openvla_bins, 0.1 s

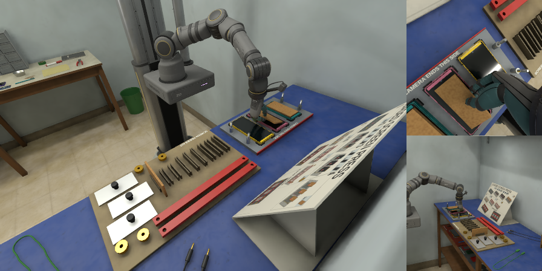R 244 -79 776, 59 22 78, -51 85 15, 2, tips 13 33 104, 21 47 106, 5 48 106. Base. Camera 1288, -9 -76 -64

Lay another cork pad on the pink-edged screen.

128 128 128 128 128 128 24 128 125 129 128 128 128 128 128 128 128 128 128
